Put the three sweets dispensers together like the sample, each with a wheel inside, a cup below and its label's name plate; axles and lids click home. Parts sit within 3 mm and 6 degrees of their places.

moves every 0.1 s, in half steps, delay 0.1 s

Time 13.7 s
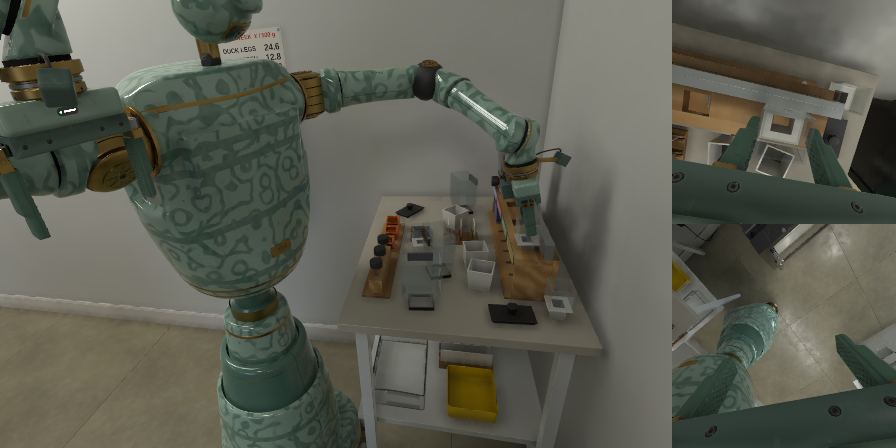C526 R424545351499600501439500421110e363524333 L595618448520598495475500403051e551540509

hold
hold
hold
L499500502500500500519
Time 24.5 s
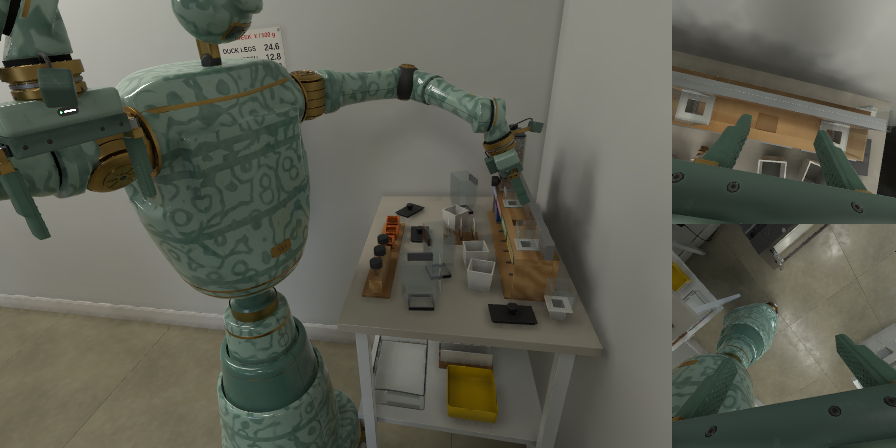C526 R424545351499600501439500421110e364525333 L600607464541591490475501403070e545543529

L484502374498502499500e534500399
L486502374e527504396
L485510378e519508389
L489524382
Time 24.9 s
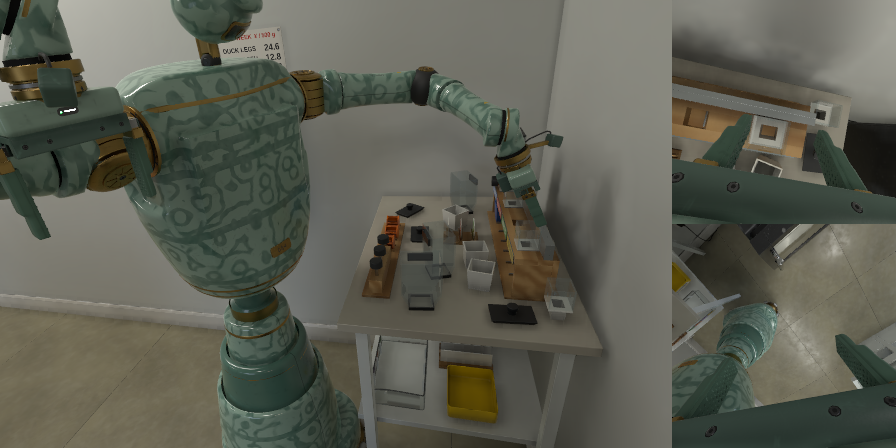C526 R424545351499600501439500421110e364525333 L597608436541591489474500403070e551543506

L493544390
L499572415
L505592441
L507586473498502499500
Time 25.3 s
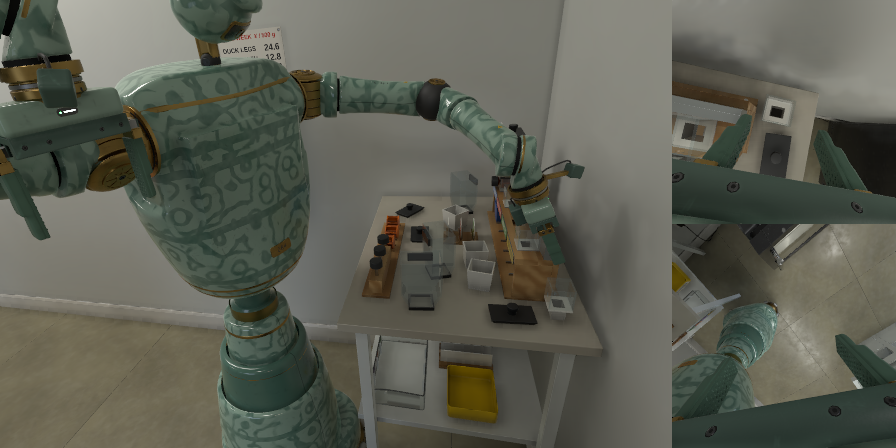C526 R424545351499600501439500421110e364525333 L596620415541591490474501403070e549552484

L509564495
L507532503
L503510503500500500500
hold
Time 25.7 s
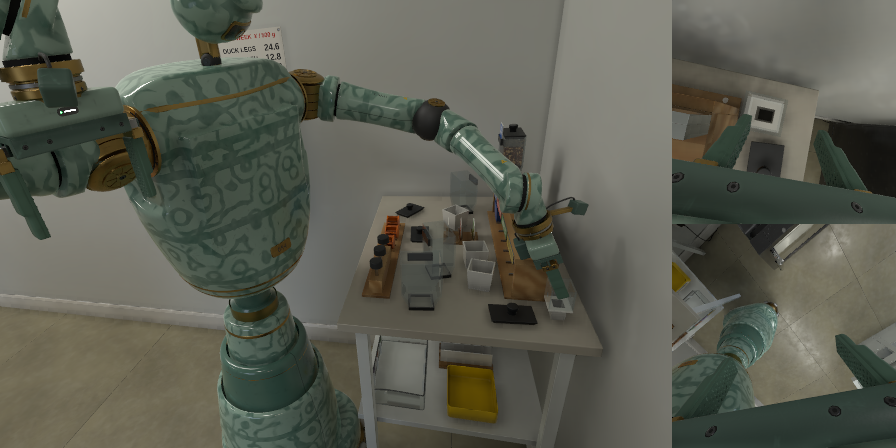C526 R424545351499600501439500421110e364525333 L597631413541590489473500404070e547557481

hold
L506510501501500498460
L513522499501500498460
L516530498500502500460
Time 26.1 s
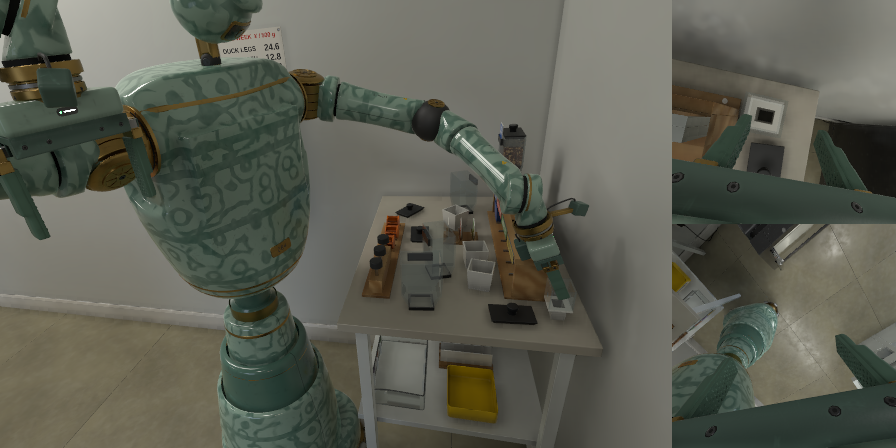C526 R424545351499600501439500421110e364525333 L598633413541590489474501404053e546559479

L516532498500502500476
L512528498
L510520498
L505510498
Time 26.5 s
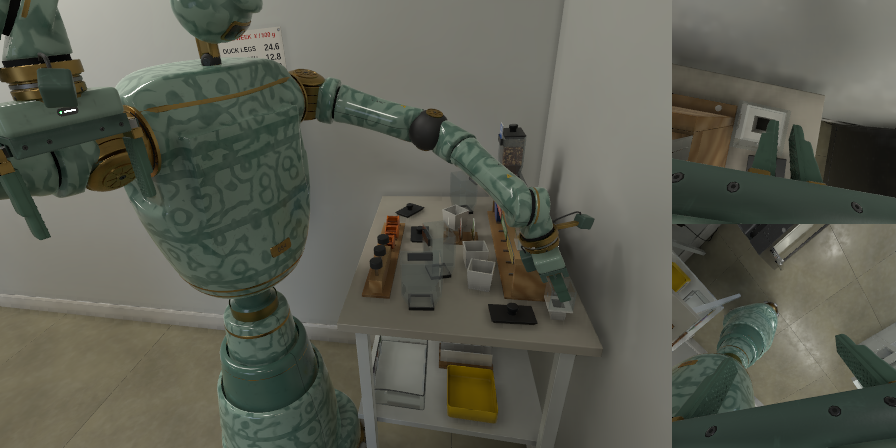C526 R424545351499600501439500421110e364525333 L601639412541591489473501404014e544563475

L502504501
hold
hold
L499498502500498500486
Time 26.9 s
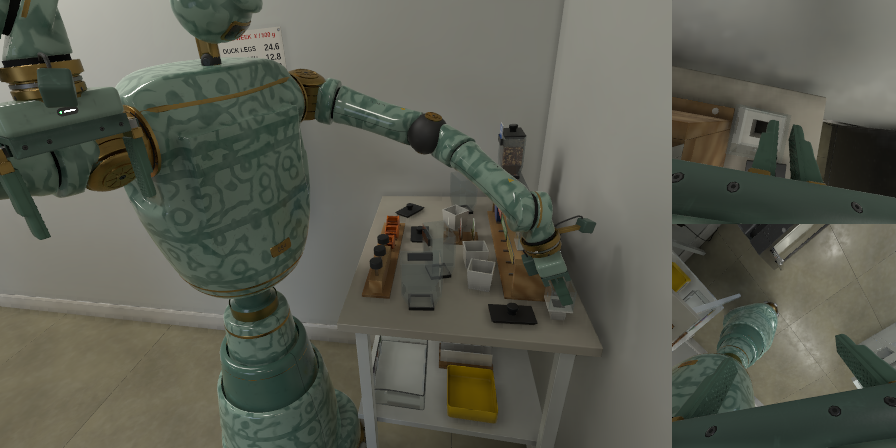C526 R424545351499600501439500421110e364525333 L602640412541590489473501404014e544563474

hold
hold
hold
L498496499
L498474499
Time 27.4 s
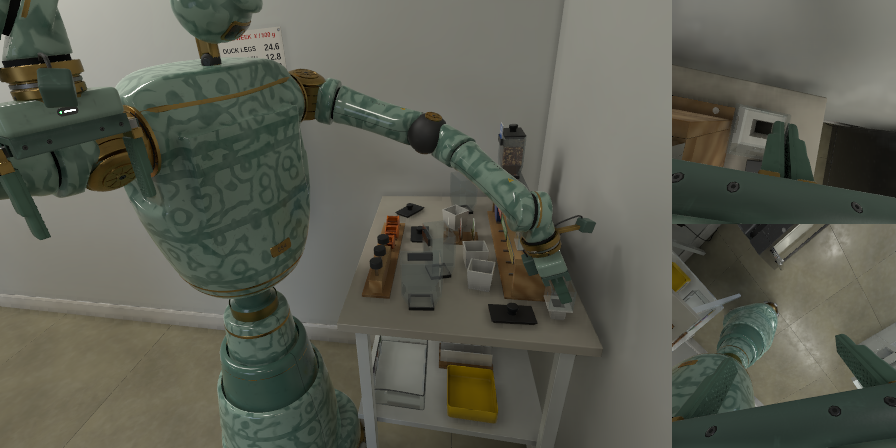C526 R424545351499600501439500421110e364525333 L602640412541591490474501404003e544563474

L500446500e516466518
L496410500e522446529
L487378499500502500500e525434537
L476362505e523428543
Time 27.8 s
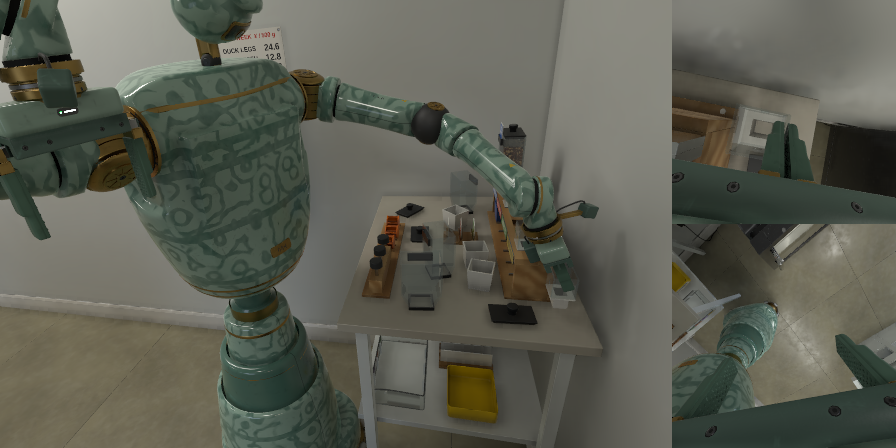C526 R424545351499600501439500421110e364525333 L601626412542590489473501404003e548552481

L469368517e518430549
L471382548
L479408585501498503500
L488438610
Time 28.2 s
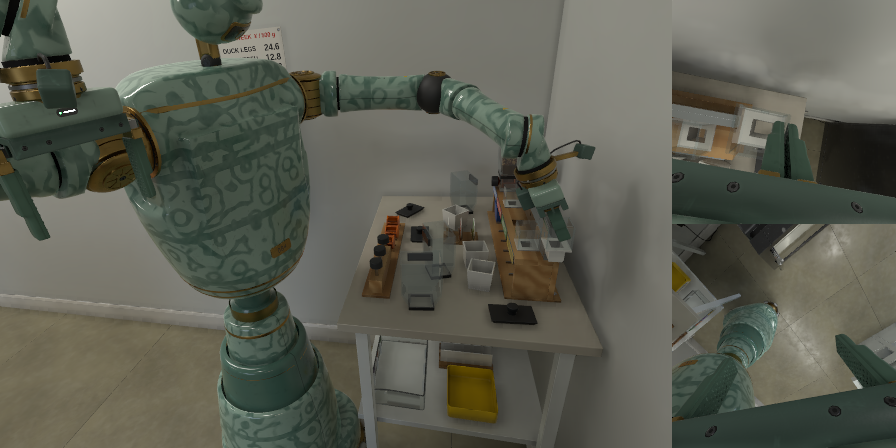C526 R424545351499600501439500421110e364525333 L595599419542590489473501404003e551539496

L495462624
L500478628500498500500
L502486632
L506496633501498503500
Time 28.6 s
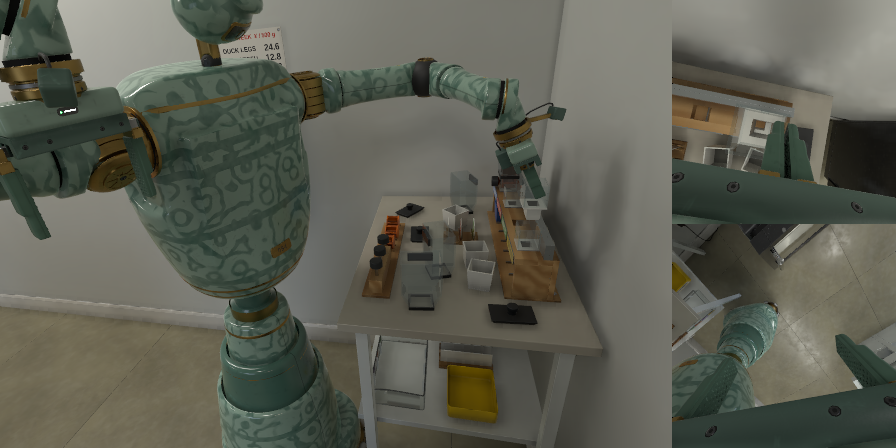C526 R424545351499600501439500421110e364525333 L594592445542590489474500403003e547537522

L513510627501498503500
L530544593
L542576550
L533582520e502516494
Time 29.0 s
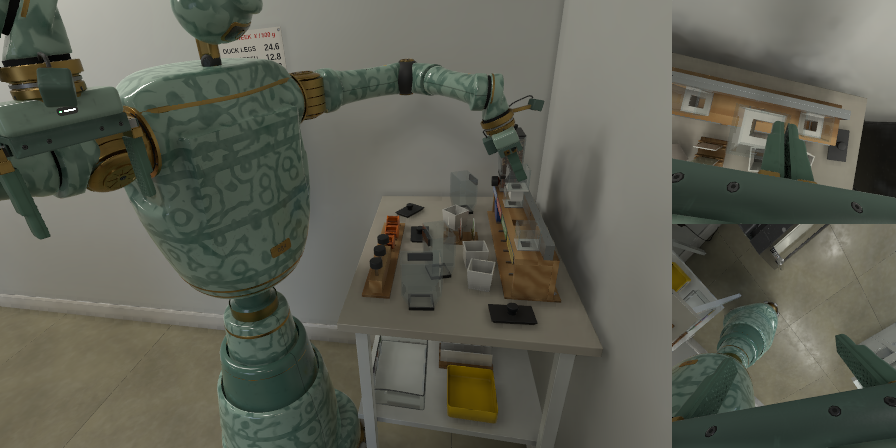C526 R423545352499600501439500421110e364525333 L599598468540591489475500403003e541541536

L515566504
L504534502
hold
hold
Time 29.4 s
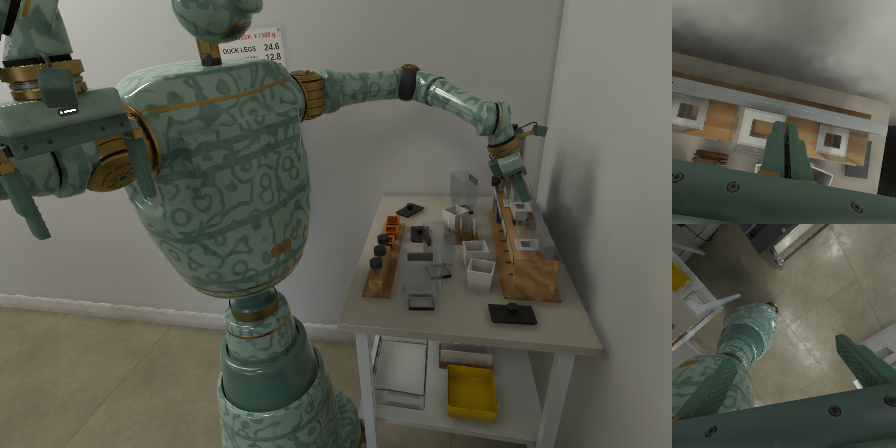C526 R424545351499600501439500421110e364525333 L602609469541591490475500403003e542542534

hold
L499506497
L499512497
L500514500501500498500
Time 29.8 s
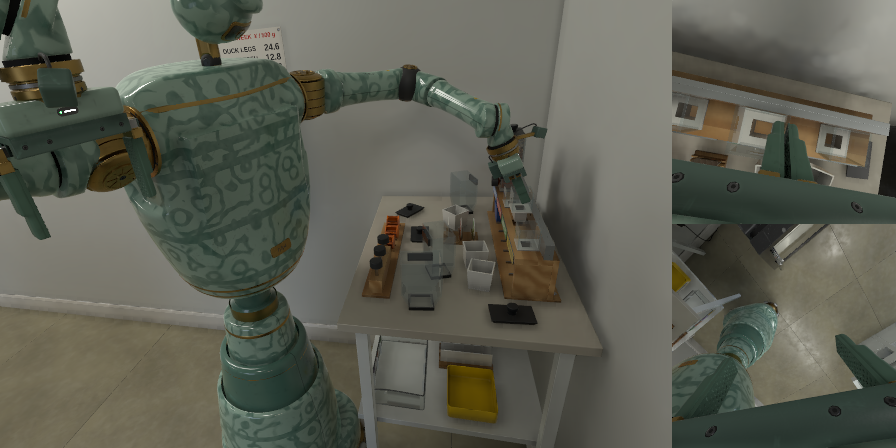C526 R424545351499600501439500421110e364525333 L602611469541591490475500403003e542543534

L500514500
L500516500
L500520500
L497524501
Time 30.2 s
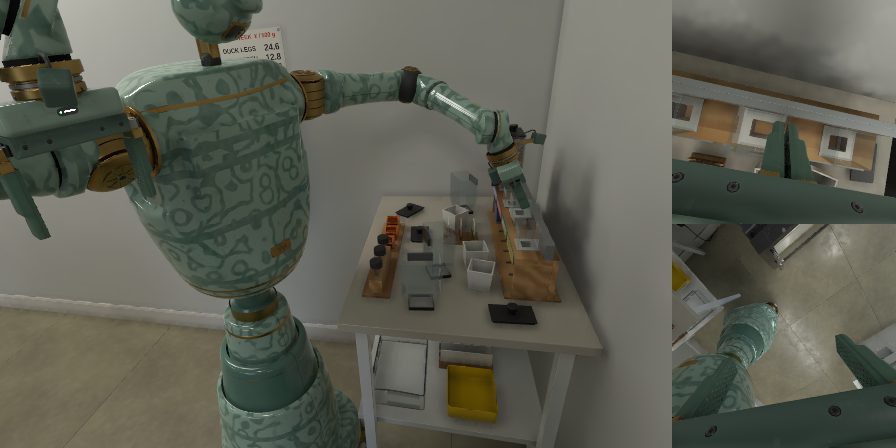C526 R424545351499600501439500421110e364525333 L602615469541591490475501403003e543544533

L499524502
L500520500
L500516500
L500508500
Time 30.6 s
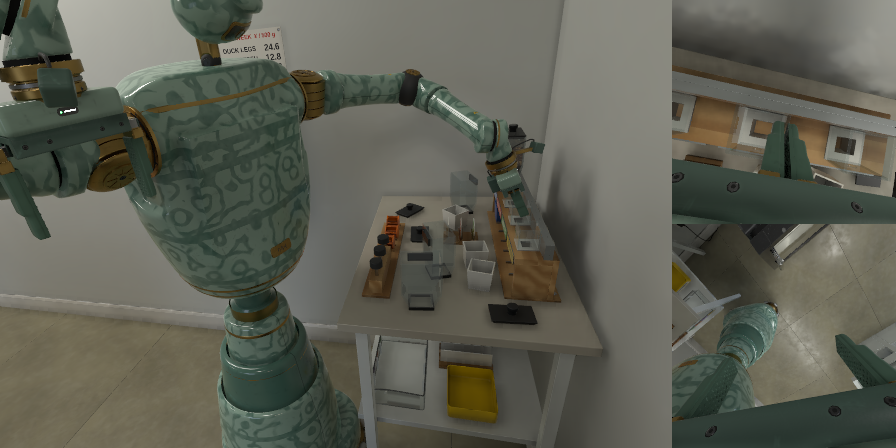C526 R424545351499600501439500421110e364525333 L602620469541591490475501403003e543546532

hold
hold
L500500500500500500511
hold
hold
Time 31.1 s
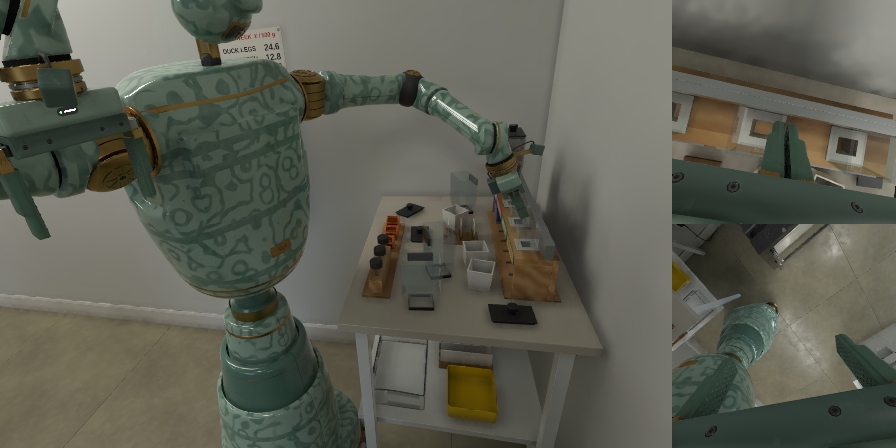C526 R424545351499600501439500421110e364525333 L602620469541591490475501403014e543546532

hold
L497496501
L488478503
L477458508
L458450521502500501500
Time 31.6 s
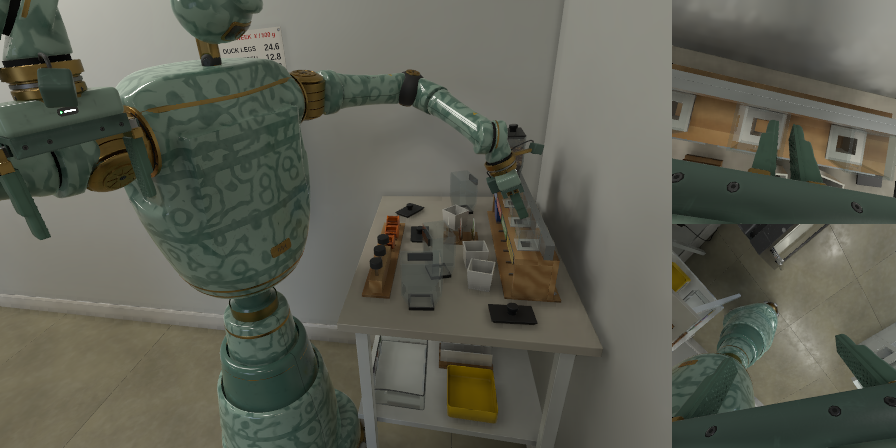C526 R424545351499600501439500421110e364525333 L601617469541591490475501403014e542544535

L438458539504500502500
L418484559507500503500
L404510576510498507500
L401526584512498507500
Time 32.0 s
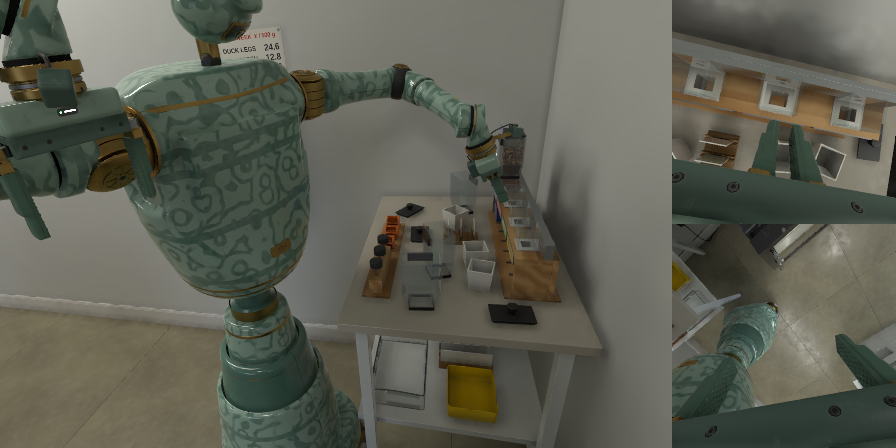C526 R424545351499600501439500421110e364525333 L586611479540591493475504403014e533542548

L401532584514498508500
L404536583516498509500
L404536583516498509500
L405536585516498509500e442488545
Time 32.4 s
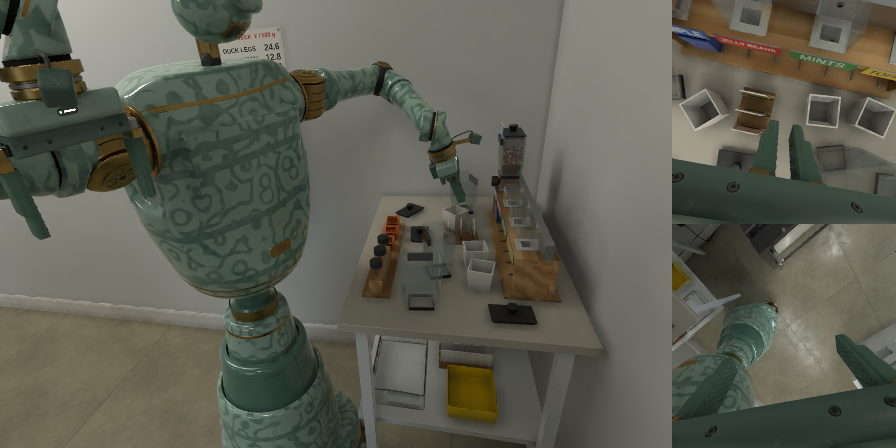C526 R424545351499600501439500421110e364525333 L565617497535593503476512404014e521539560

Re497496503 L408536587516498509500e441490542
L413536587514498508500e439484537
L415536586512498507500e442478529
L419544587512498507500e445478527
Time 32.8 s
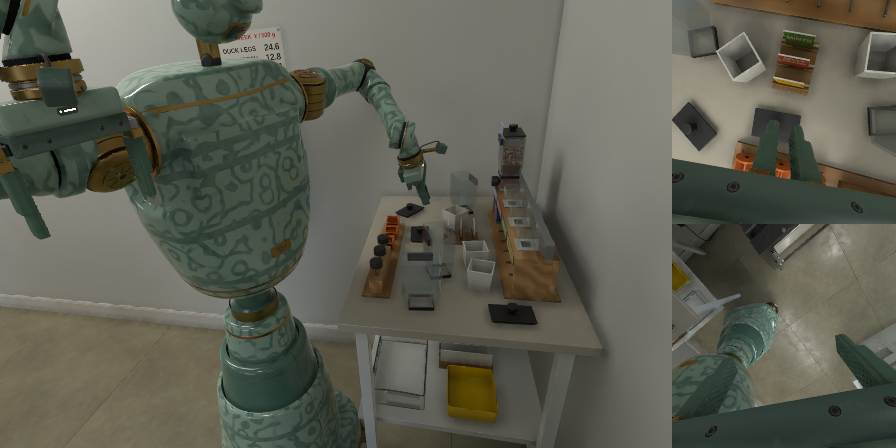C526 R424545351499600501439500421110e363524333 L545625515530594513476521405014e507536568

L424550581510498507500e457482519
L435550555e479494508
L450542526504500502500e508502497
L470526509e515502496
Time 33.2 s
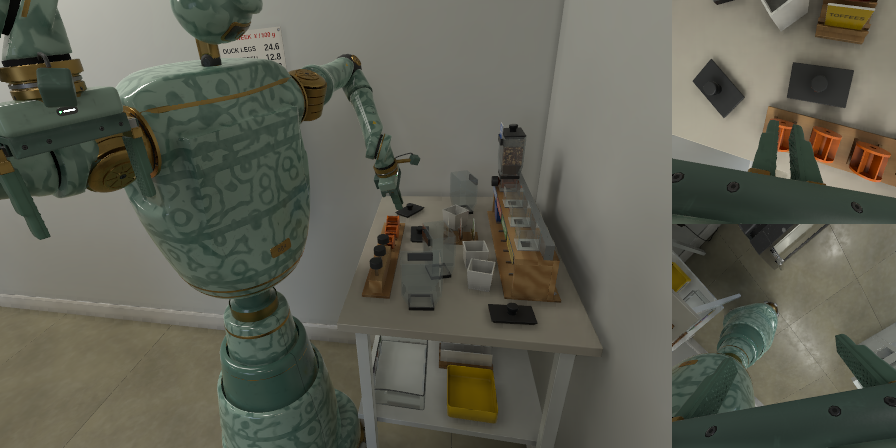C526 R424545351499600501439500421110e363524333 L530635529527594519476525406014e503534570

hold
hold
hold
L499508502500500500496
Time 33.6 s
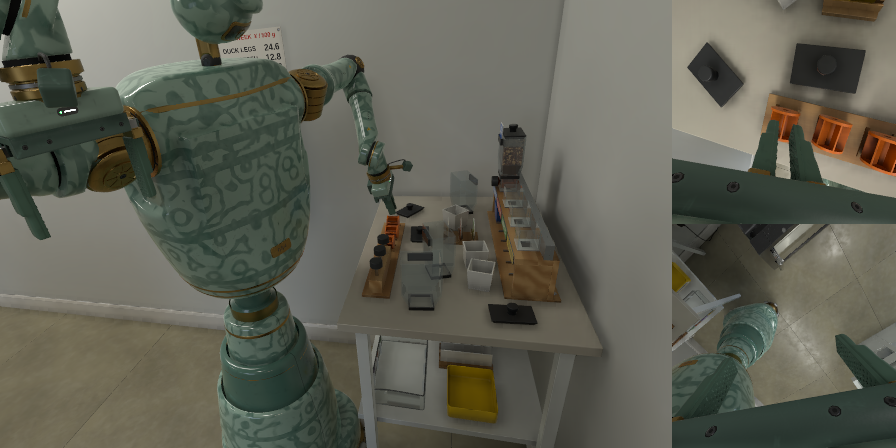C526 R424545351499600501439500421110e363524333 L528637530527594519476526406014e503534569

L499516502e518502493
L500524504e532502486
L502526505e530506487
L500524504e527504488
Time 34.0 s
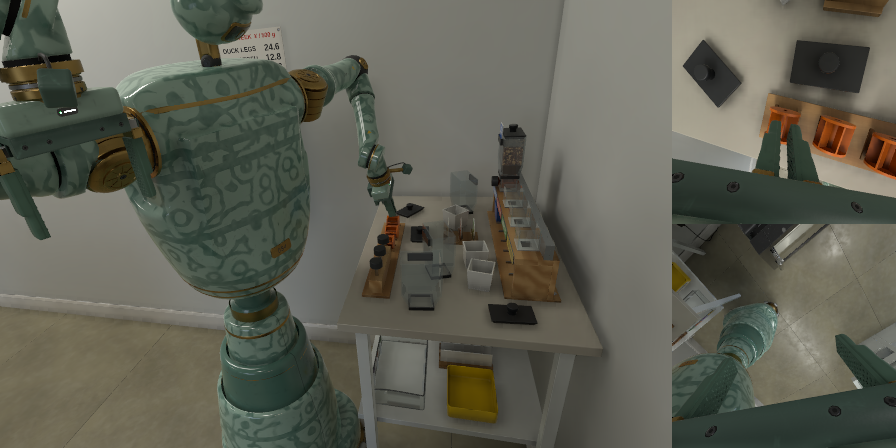C526 R424545351499600501439500421110e363524333 L528641531527594519476526406009e509535567

L500520504
hold
L500502500
hold
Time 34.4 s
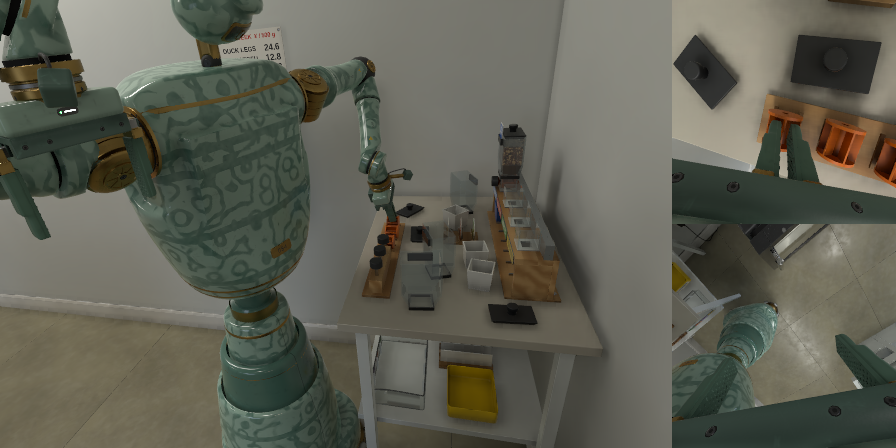C526 R424545351499600501439500421110e363524333 L528645531527594519476526406009e511536566

hold
L500498500500500500491
hold
hold
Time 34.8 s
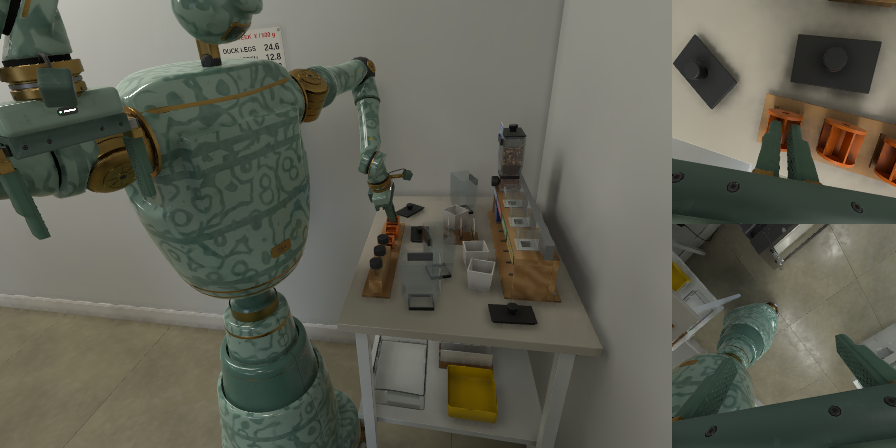C526 R424545351499600501439500421110e363524333 L528644531527594519476526406001e511536566

hold
L499496502
L499476502
L504450500
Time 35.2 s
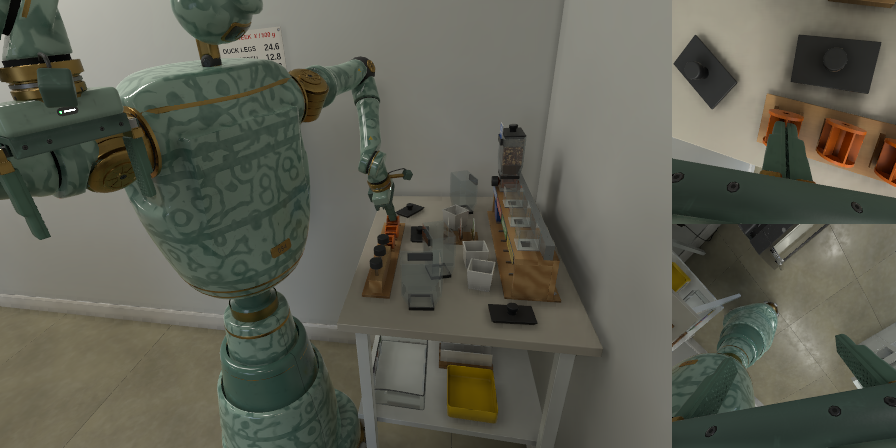C526 R424545351499600501439500421110e363524333 L528644532527594519476526406001e510534567

L530422500497500501500
L560408497
L580418480495500502500
L592432463490500502500
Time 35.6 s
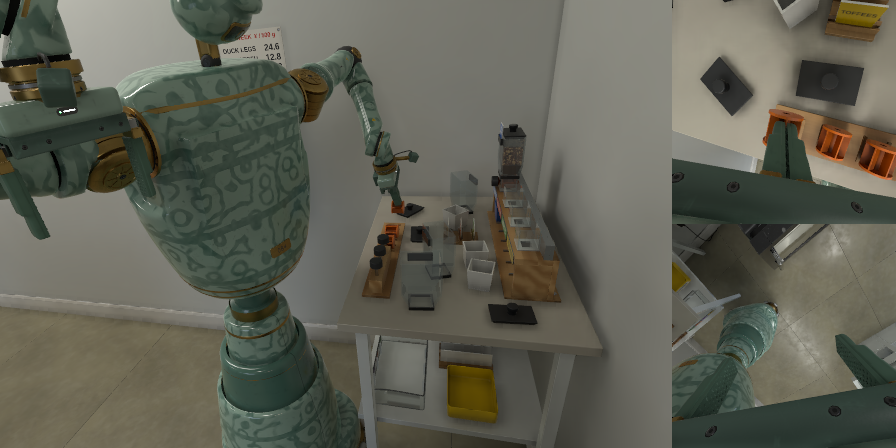C526 R423545351499600501439500421110e363524333 L536627531526595518476524406001e501526569

L598444453488500502500e525516493
L603450453488500502500e538526488
L606454456488500502500e547528481
L607456459488500502500
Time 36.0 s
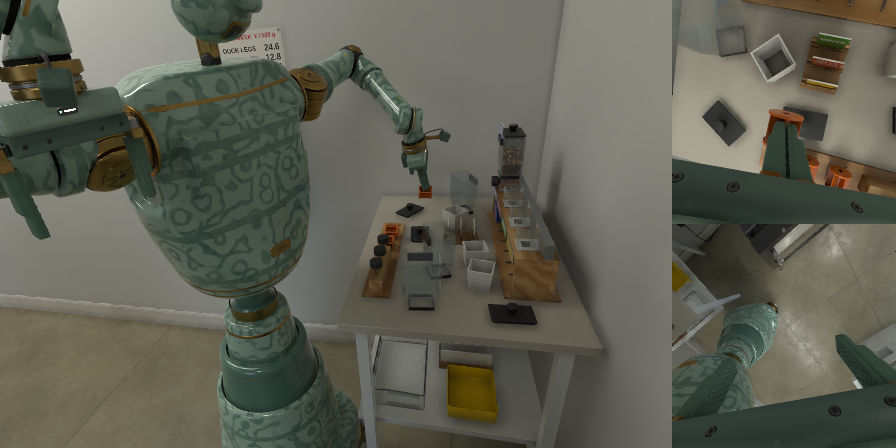C526 R424545351499600501439500421110e363524333 L558615521524597510476516404001e508530567

L611454458488500502500
L612454461488500502500
L611456460488500502500
L611458460488500502500
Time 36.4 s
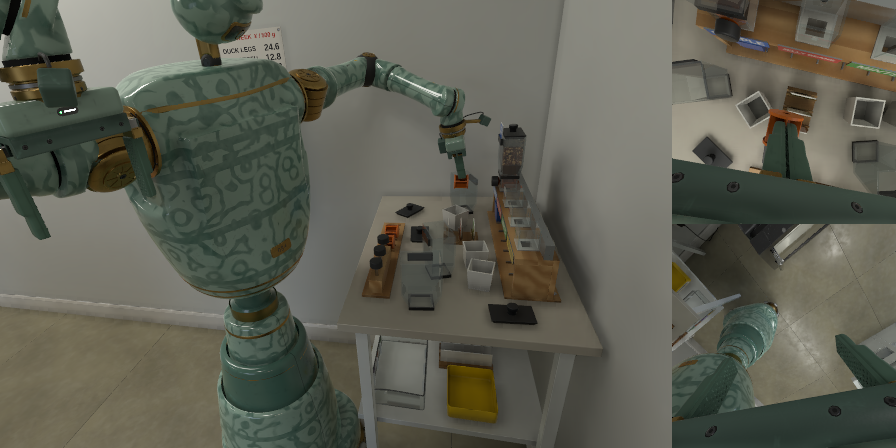C526 R424545351499600501439500421110e363524333 L583606513522598502476507403001e522537559

L612468461491500501500
L607482463494498499500
L578506475496498498500
L545526487498500499500
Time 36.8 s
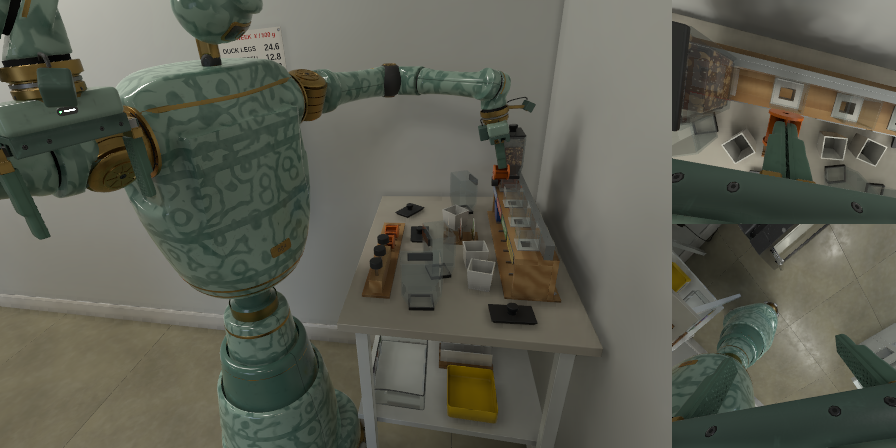C526 R424545351499600501439500421110e363524333 L606600504520598495476500403001e535544545

L519522497
hold
hold
hold
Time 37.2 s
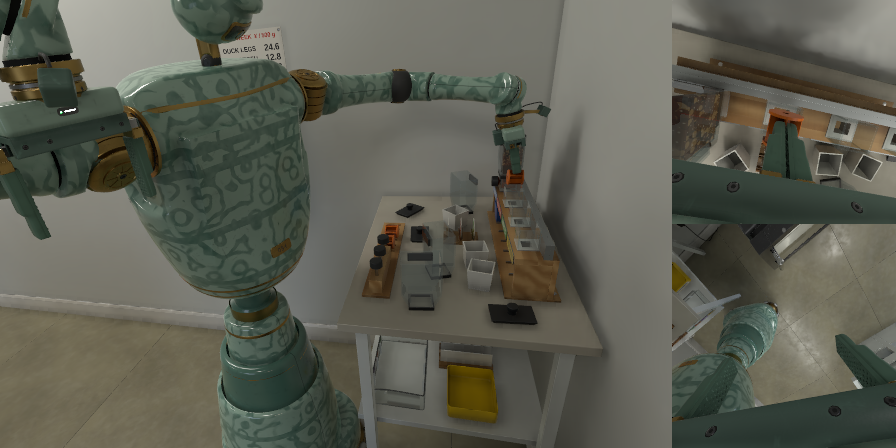C526 R424545351499600501439500421110e363524333 L610604503520598495476500403001e537545543

L500500500
L500504500501500498500
L500508500499500497500
L502508501
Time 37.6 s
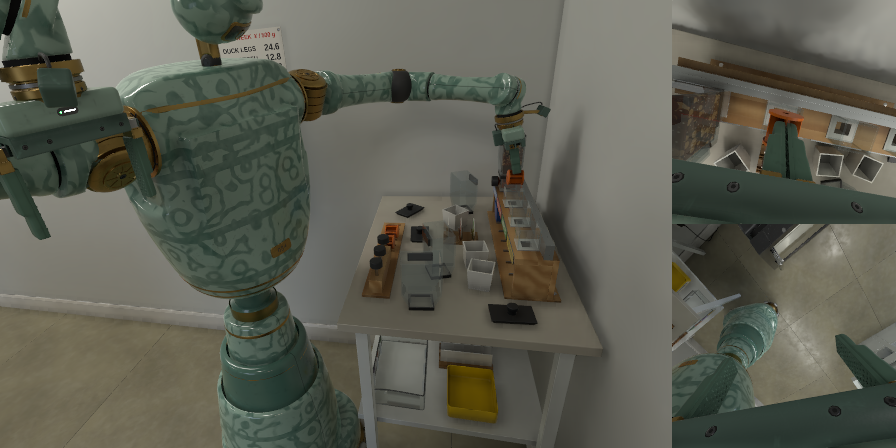C526 R424545351499600501439500421110e363524333 L610604503521598495476500403001e536545543

L500510500
L500512500
L499510502
L499510502
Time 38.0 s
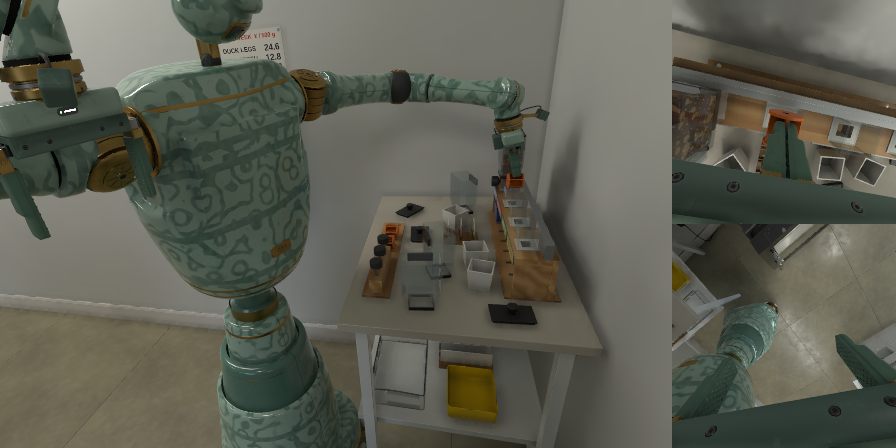C526 R424545351499600501439500421110e363524333 L610607503521598494475500403001e536546543

L497510501
L498510499
L500510500e503496497
L500510500
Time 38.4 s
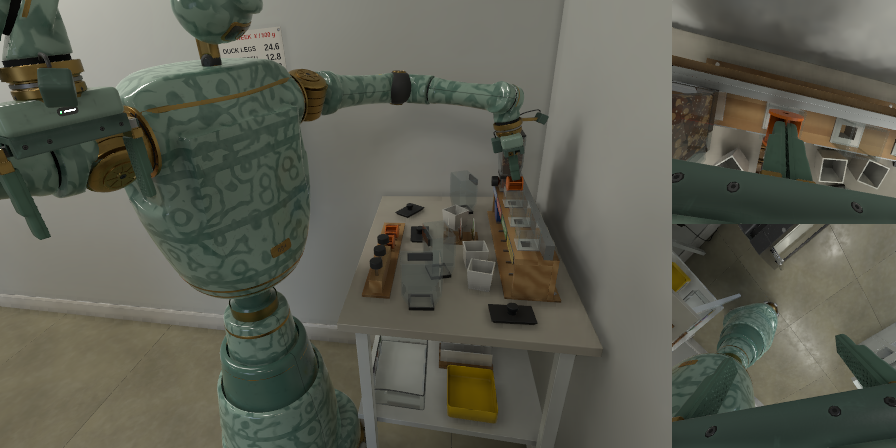C526 R424545351499600501439500421110e363524333 L610609503521598494476500403001e537546542

L500510500
L499512502
L500510500
L500510500
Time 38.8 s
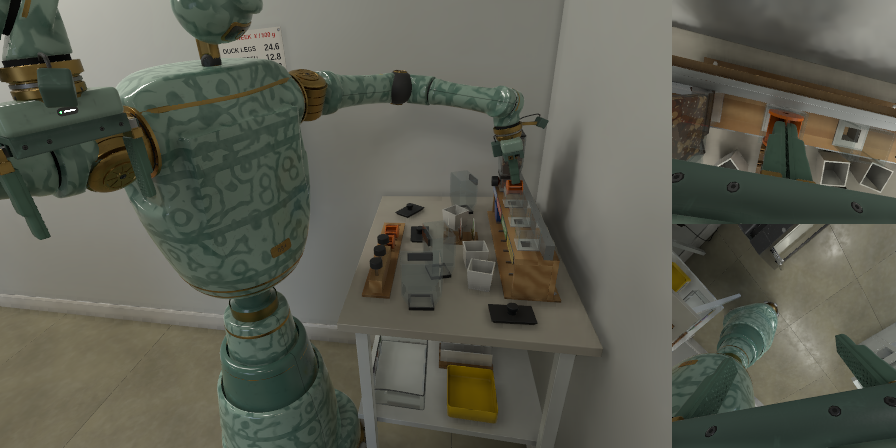C526 R424545351499600501439500421110e363524333 L610612503521598494476500403001e537546542

L500510500
L499510502
L497510501
L498510499
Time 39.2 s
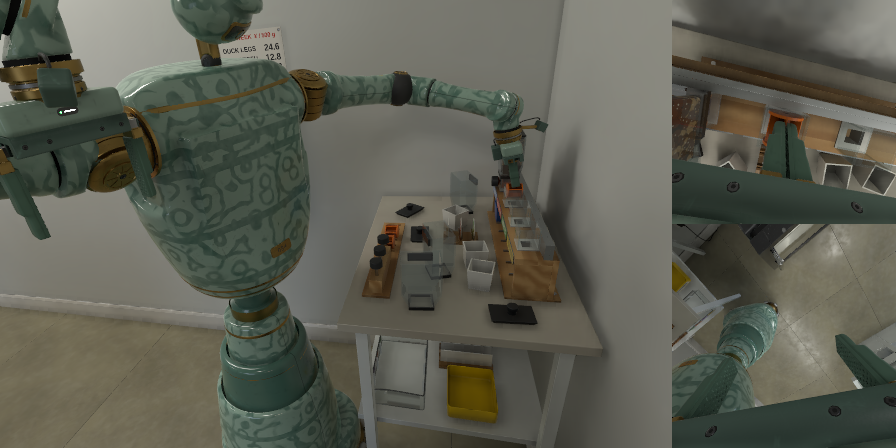C526 R424545351499600501439500421110e363524333 L610614503521598494476500403001e537547542

L500510500
L500510500
L500510500
L500510500
